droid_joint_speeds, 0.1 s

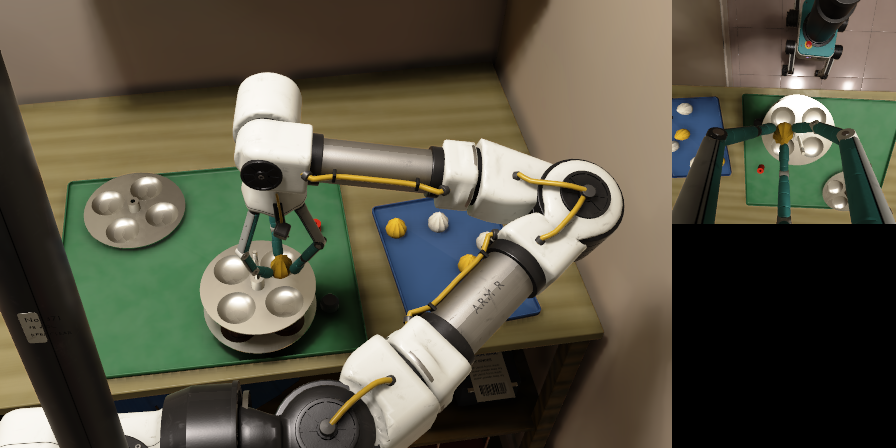R joints 107 55 -82 138 108 -97 19, 421 -167 195, 0 0 -100, 41 91 0, 28, tips 0 -21 199, 18 10 199, -18 10 199. Torso joints 292. Base. Camera -328 -182 1164, 64 -6 -76, -8 -100 1

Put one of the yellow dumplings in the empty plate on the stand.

[-0.17, -0.36, -0.14, 0.02, -0.27, 0.18, 0.33, 0.92, 0.000, 0.000, 0.000, 0.000, 0.000, 0.000, 0.000, 0.000, 0.000, 0.000, 0.000, 0.000, 0.00]
